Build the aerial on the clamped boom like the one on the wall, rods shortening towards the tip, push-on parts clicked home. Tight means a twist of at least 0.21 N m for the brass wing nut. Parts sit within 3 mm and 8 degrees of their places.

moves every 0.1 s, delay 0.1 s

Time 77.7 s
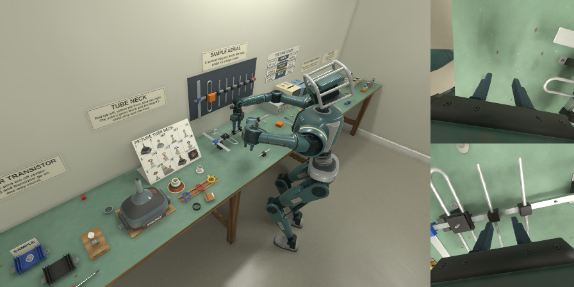C536 R546747632500600500574500568040e618688655 L563753575500600500433500575044e550674505

R552491517 L546517516
R553490517 L545516516
R552490517 L541515514
R553490517 L535514512e508507532
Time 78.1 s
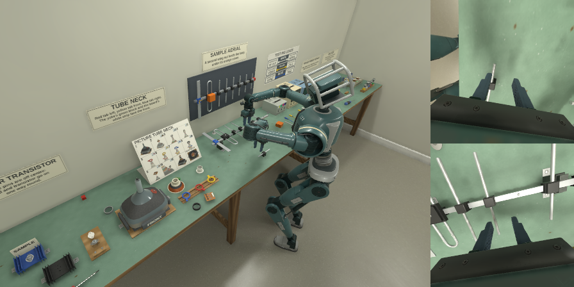C536 R569741640500600500574500568040e640685674 L584761583500600500433500575044e552679522

R553491518 L523513508
R553491518 L512511505
R552491517 L505507502
R551491517500500500500
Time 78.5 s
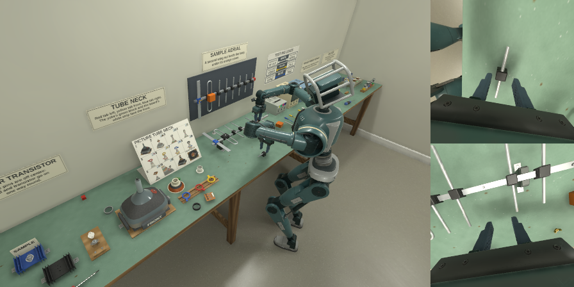C536 R591737648500600500574500567040e661684682 L593766586500600500433500575044e554682529

R553491518
R552491517
R547491515
R540493513
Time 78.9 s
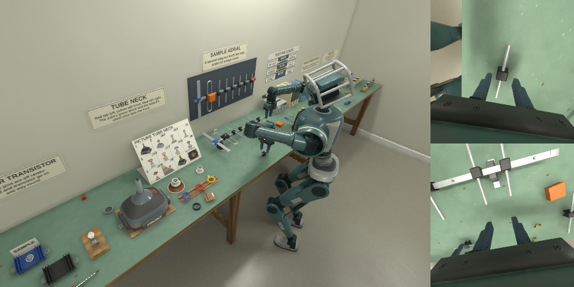C536 R610734654499600500574501567040e680684684 L593766586500600500433500575044e554682529

R528499510
R516504506
R507504502
R502502500
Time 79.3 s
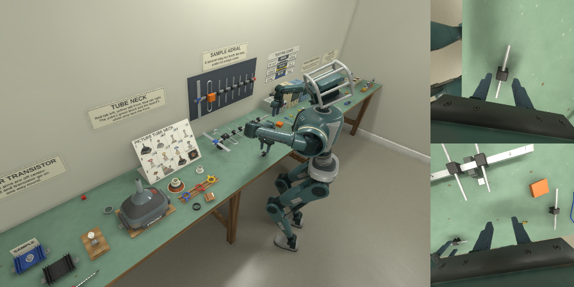C536 R622733659500600500574500567040e694684682 L593766586500600500433500575044e554682529

hold
hold
L500508499
L499515499499499500500
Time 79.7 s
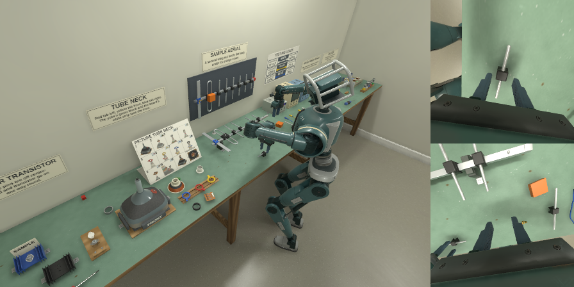C536 R623734659500600500574500567040e695684682 L593766586500600501433500575044e554682529

L499518498
L500515499
L500510499
hold
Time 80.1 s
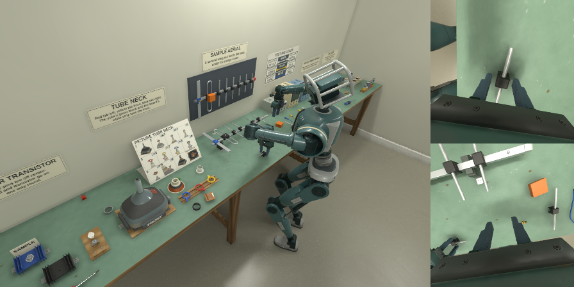C536 R623734659500600500574500567040e695684682 L593773585500600499433500574044e554686530

hold
L500500500500500500472
hold
hold
hold
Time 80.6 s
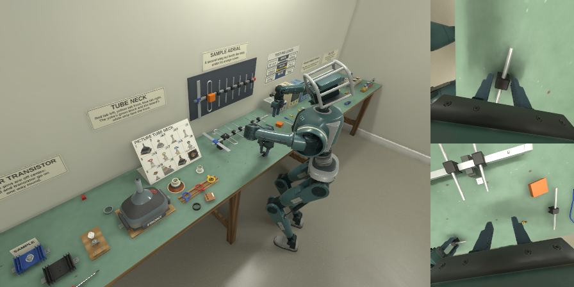C536 R623734659500600500574500567040e695684682 L593774585500600499433500574034e554686530

hold
hold
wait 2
L496490499500501500500
L490481498500503500500
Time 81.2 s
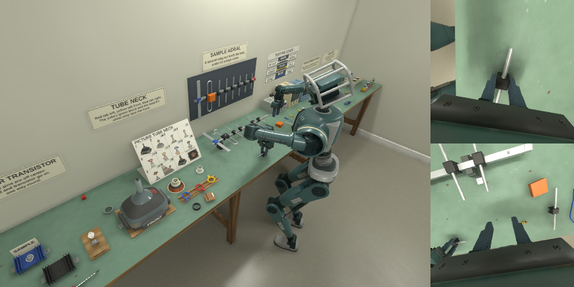C536 R623734659500600500574500567040e695684682 L593774585500600499433500574025e554685529

L474478496500506500500
L461480493500509500500
L451480492500512500500
L449479491500513501500
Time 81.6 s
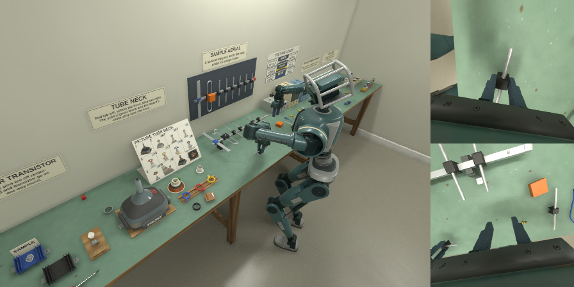C536 R623734659500600500574500567040e695684682 L581765583500600500441500580025e551679519

L448479491500513501500
L449479491500513500500
L448479491500513500500
L448479491500513500500
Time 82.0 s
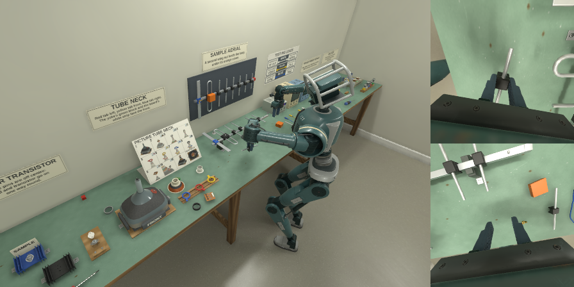C536 R623734659500600500574500567040e695684682 L562757580500600500455500589025e550677510

L448479492500513501500e501491487
L450479492500513501500
L452480492499512501500
L458483493499511500500
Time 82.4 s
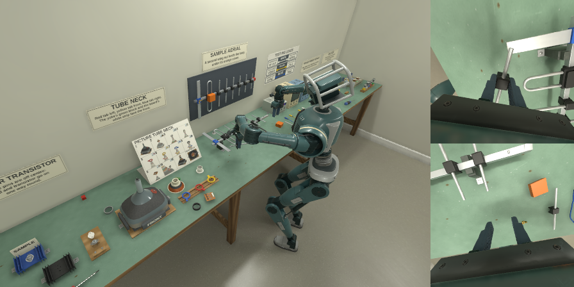C536 R623734659500600500574500567040e695685682 L540748576500600500472500596025e551674504

L469488494500508500500
L479492496500506500500
L489495498
hold
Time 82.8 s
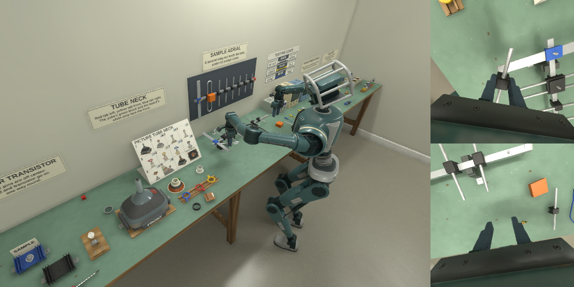C536 R623733659500600500574500567040e695685682 L526743573500600500484500599025e551674504

L500500500
hold
hold
B500500495
B499499486
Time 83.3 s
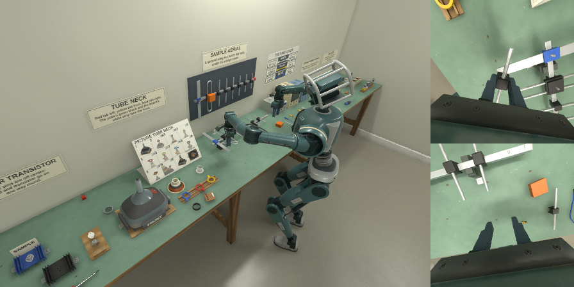C536 R623734659500600500574500567040e695685682 L525742573500600500485500599025e551674504

B499498476
B498497466
B498497456
B497496447
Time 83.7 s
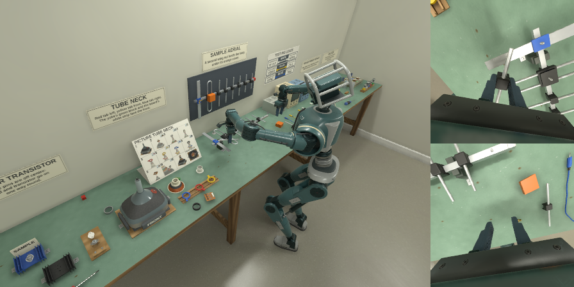C536 R632734662500600500579500561040e703685680 L528742584500600500492500600025e549674512

B497496440
B497495434
B497495428
B496495423
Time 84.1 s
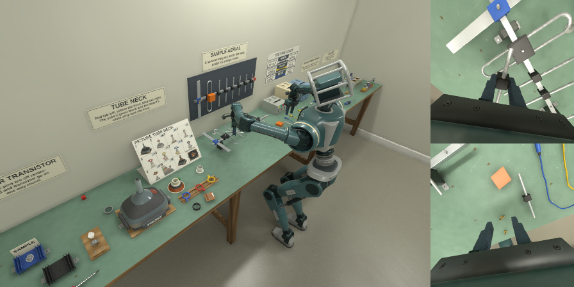C536 R658734667500600500590500544040e734685670 L541742613500600500513500599025e546674540

B496495419
B495494416
B496494415
B496494416
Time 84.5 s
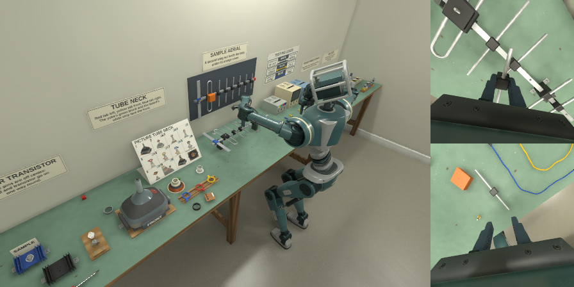C536 R689734666500600500598500521040e763685651 L562742641500600500536500593025e549674569

B496494417
R500500500 B496494421
B496495425
B496496431
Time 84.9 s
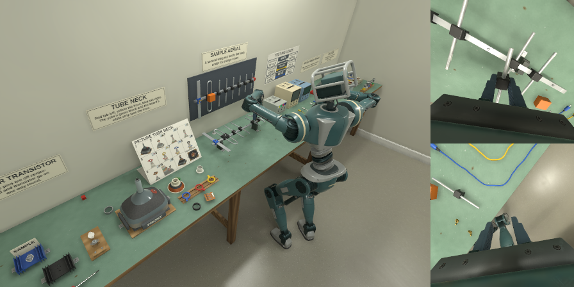C536 R719734659500600500600500498040e787685626 L589742664500600500557500582025e560674596

B496496436
B497496445
B498496453
B499497461
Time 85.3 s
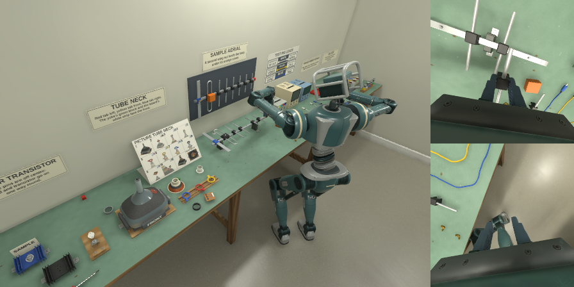C536 R736734650500600500599500483040e797685609 L609742675500600500569500573025e568674611

B499498471
B499499481
B499499491
hold
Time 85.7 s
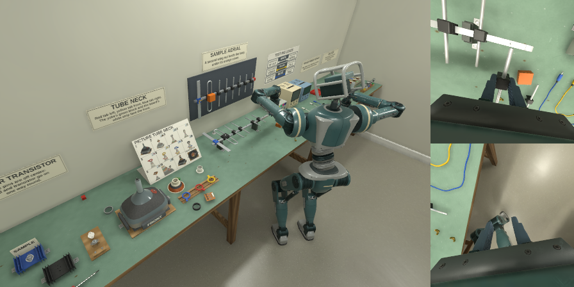C536 R744734644500600500597500475040e803685598 L619742679500600500574500567025e575674620

hold
hold
hold
hold
L495502506
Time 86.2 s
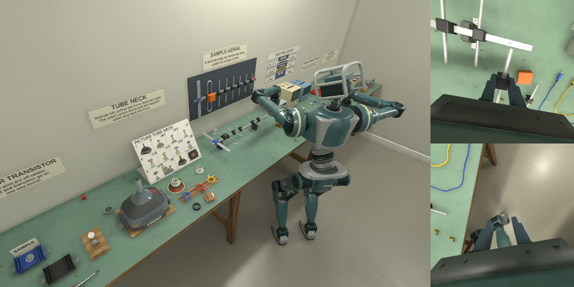C536 R745734644500600500597500475040e804685597 L619742679500600500574500567025e576674620

L490505513
L484509520
L481511525
L480512526
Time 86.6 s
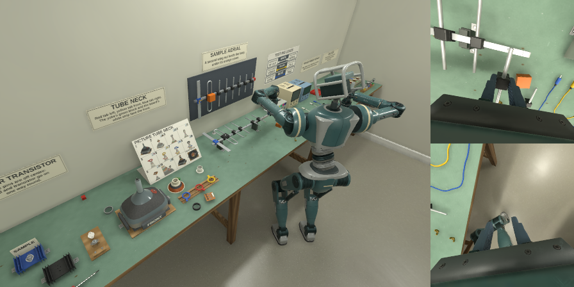C536 R745734644500600500597500475040e804685597 L616744684500600499574500567025e577676621

L483511523
L489512515
L495512507
L498508502
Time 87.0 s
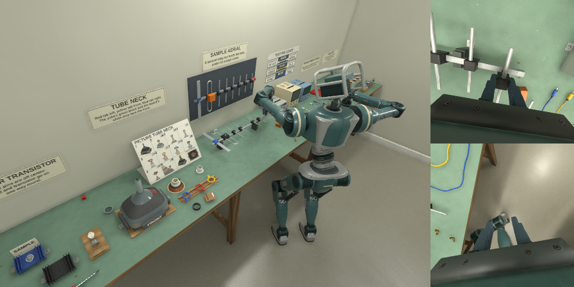C536 R745734644500600500597500475040e804685597 L609749693500600499574500567025e582681624

hold
hold
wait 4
L499501500
L498502501
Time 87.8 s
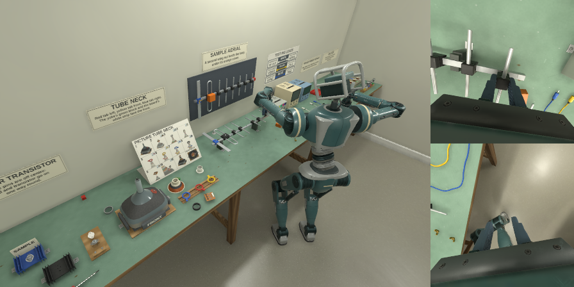C536 R745734644500600500597500475040e804685597 L608751693500600500574500567025e582682625

L497504501501500500500
L499505501
L499506500
L500506500
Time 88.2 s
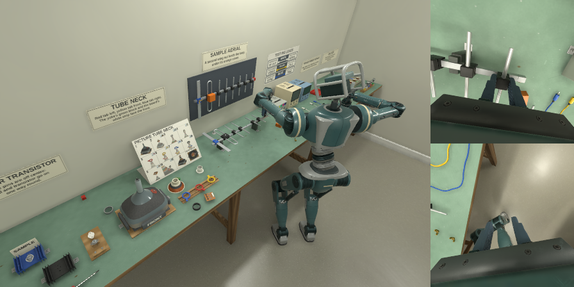C536 R745734644500600500597500475040e804685597 L608753693500600501574500567025e582682624

L500506500
L500506500
L500506500
L500506500
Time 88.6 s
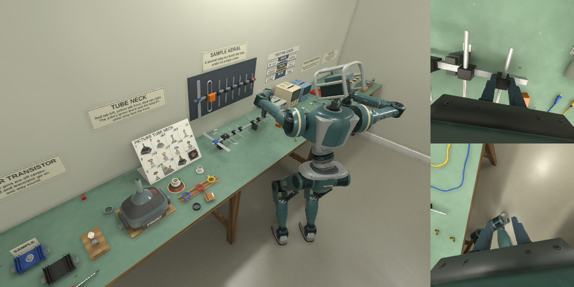C536 R745734644500600500597500475040e804685597 L607755693500600501574500567025e582684625

L500505500
L500505500
L500506500
L500508500
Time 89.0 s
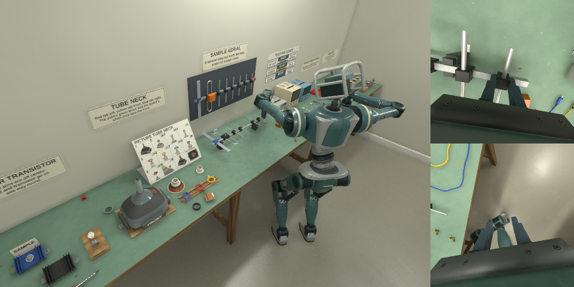C536 R745733644500600500597500475040e804685597 L607757693500600501574500567025e582685625

L500510500
L500512500
L500515500
L500517499
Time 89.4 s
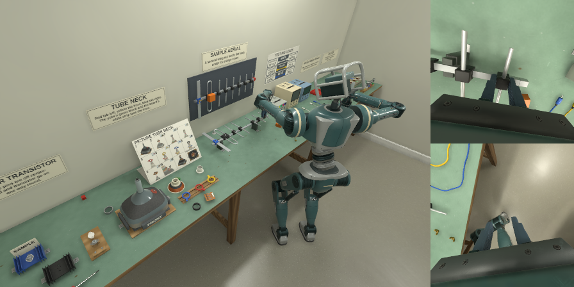C536 R745733644500600500597500475040e804684597 L608757694500600501574499567025e583685625

L500520499
L500522499
L499502502
L500501501
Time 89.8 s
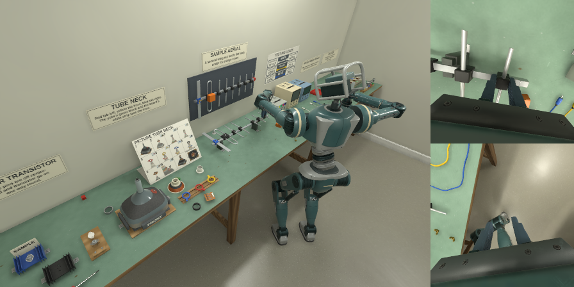C536 R745733644500600500597500475040e804685597 L607757693500600501574499567025e583685625

hold
hold
hold
hold
L500499500
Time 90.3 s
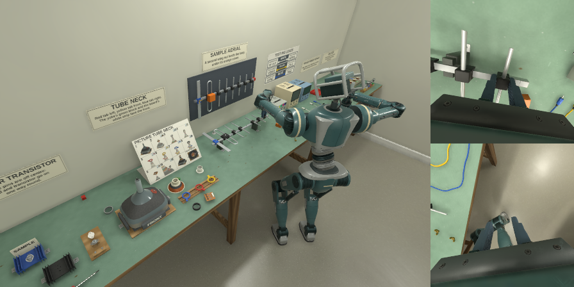C536 R745733644500600500597500475040e804685597 L607757694500600500574500567025e583685625

L500497500
hold
hold
hold
L500499499500500500500
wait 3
L500500500
hold
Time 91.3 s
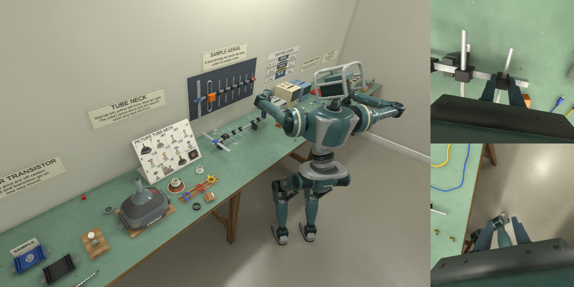C536 R745734644500600500597500475040e804685597 L607757693500600500574501567025e583685625

hold
hold
L500500500500500500515
hold
hold
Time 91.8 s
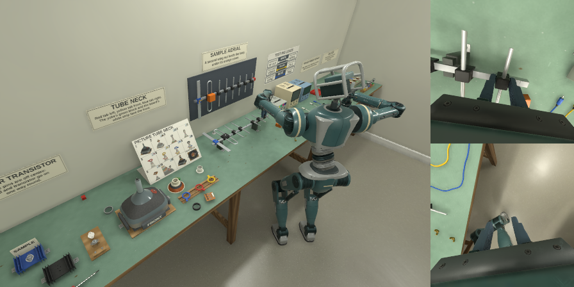C536 R745734644500600500597500475040e804685597 L608757694500600500574501567038e583685625

hold
L500497499
L501487499501500499500
L504478496501499499509
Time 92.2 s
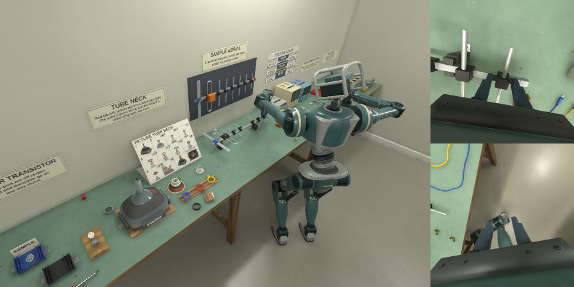C536 R745734644500600500597500475040e804685597 L608756693500600500574500567040e583685625

L515480486500497499500
L527487476500495500500
L535496468500494500500
L538503465500493500500
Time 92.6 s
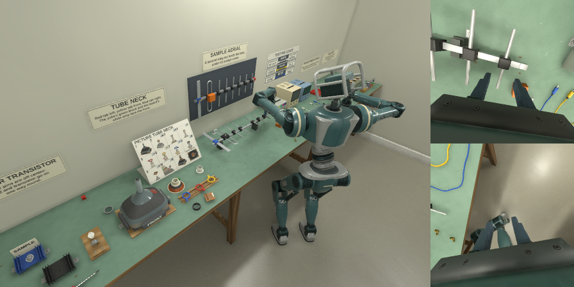C536 R745734644500600500597500475040e804685597 L615749687500600501571499571049e579680623

L540510464499493500500
L540513464499493499500
L539516465500493499500
L538518466500493500500e512501507
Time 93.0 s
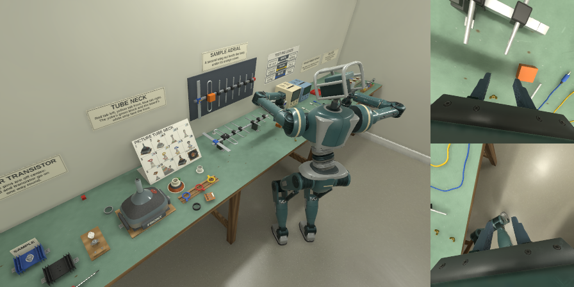C536 R745734644500600500597500475040e804685597 L634754670501600501562499578049e579679622

L538520466499493500500
L538519466499493500500
L534517469500494499500
L530515474500495499500
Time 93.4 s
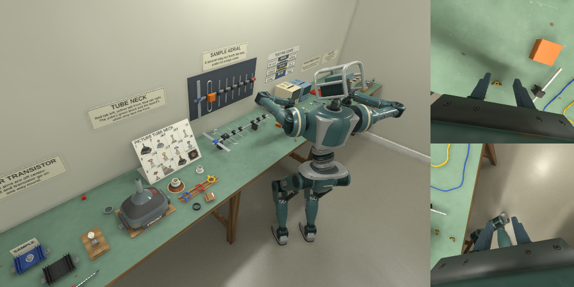C536 R745734644500600500597500475040e804684597 L647761658500600501555499583049e584680625

L520515482500496500500
L511513490
L504508496500499500500
hold
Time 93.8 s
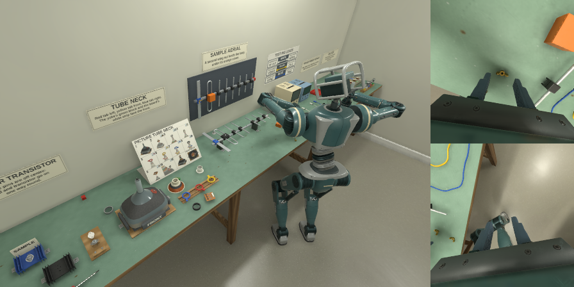C536 R745734644500600500597500475040e804684597 L655767651500600501552499586049e589683628

hold
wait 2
L500506500
L501512500
L501517500499501500500
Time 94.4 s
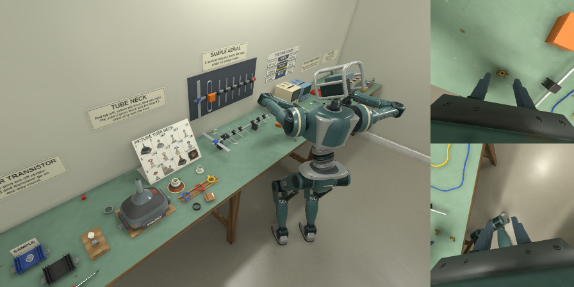C536 R745734644500600500597500475040e804684597 L655767651500600501551499586049e589684628

L501518500
L500516500
L500513500
L500507500
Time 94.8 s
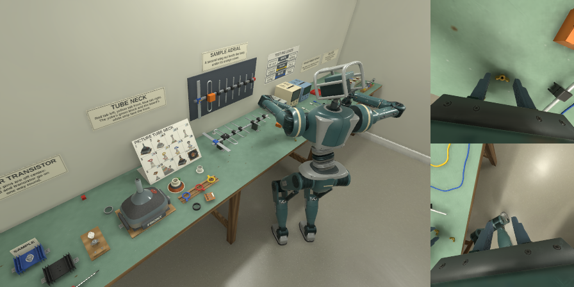C536 R745734644500600500597500475040e804684597 L655774651500600500552500586049e591688628

hold
L500500500
L500500500500500500472
hold
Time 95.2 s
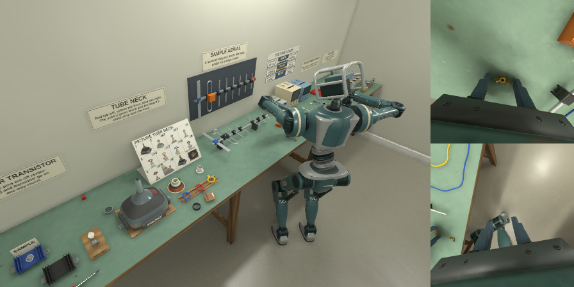C536 R745734644500600500597500475040e804684597 L655776651500600500552500585049e591689629

hold
hold
hold
hold
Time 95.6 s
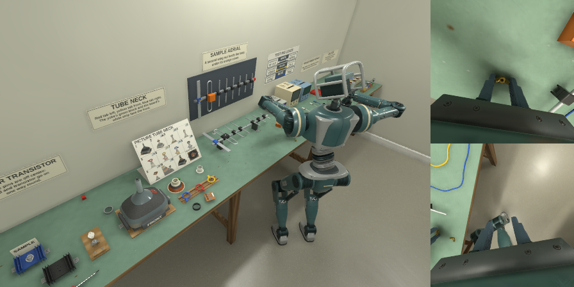C536 R745734644500600500597500475040e804684597 L655776651500600500552500585030e591689629

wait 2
L495492499499497500500
L488484497499493500500
Re499500500 L475481492500484500500e475483490
L462484487500476500500
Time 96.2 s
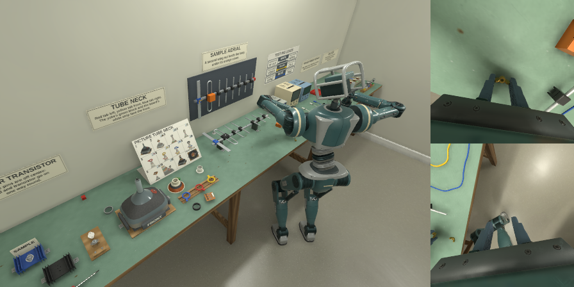C536 R745734644500600500597500475040e804684597 L652772650500600500546500589030e589687628

L452485484500470500500
L450484483499469500500
L449484483499468501500
L450484483500468501500
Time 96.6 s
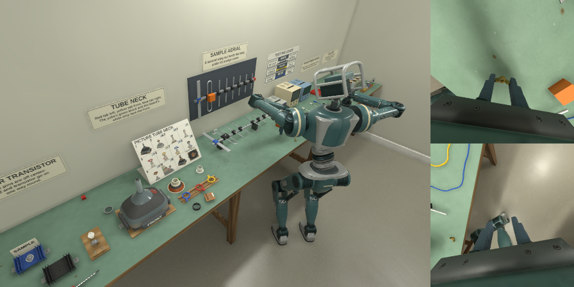C536 R745734644500600500597500475040e804684597 L633765643501600500505500600030e571681618

L450484484500468500500e461490458
L449483483500468500500e464491454
R500500500 L449484483499469500500
L449484483499468500500
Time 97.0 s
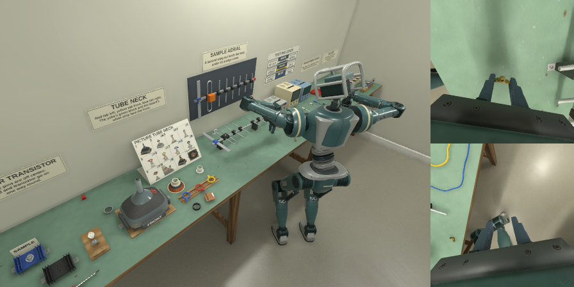C536 R745734644500600500597500475040e804685597 L612758636501600500459500591030e554677600

L449485483499468501500
L449484483500468501500
L449486483500468501500
L448488483500468500500
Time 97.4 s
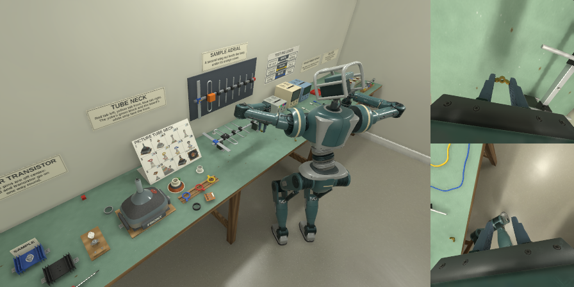C536 R745734644500600500597500475040e804685597 L588751628500600500419500559030e542680571

L447490483500467500500
L448492483499467500500
L448495483499467501500
L447496483500467501500
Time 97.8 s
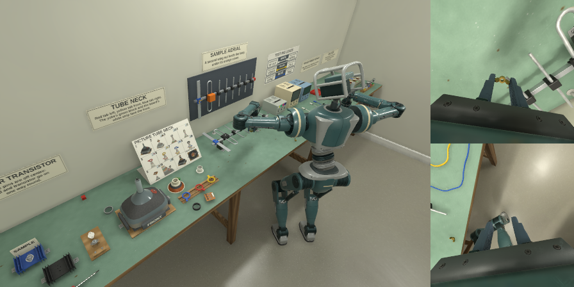C536 R745734644500600500597500475040e804685597 L569748622501600500402501520030e540685555

L447497482500467501500
L447497482500467500500
L447498483500467500500e506513478
L448498483500467500500
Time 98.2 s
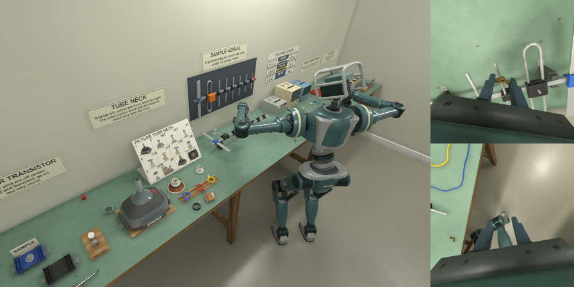C536 R745734644500600500597500475040e804685597 L547747614500600500404500472030e541690541

L448498483500467500500
L447498482499466501500
L447497483499467501500
L448497483500467501500
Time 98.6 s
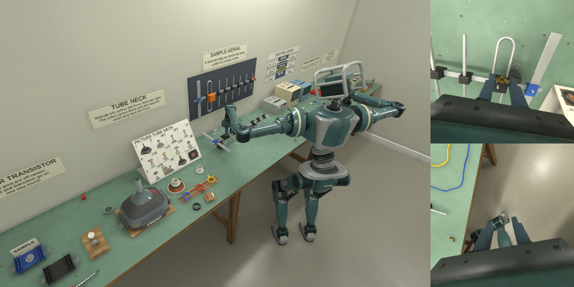C536 R745734644500600500597500475040e804684597 L525746607500600500428500430030e543693535

L452498484500470500500e500502501
L458498486500474500500
L469502490500481501500
L482505495500488501500
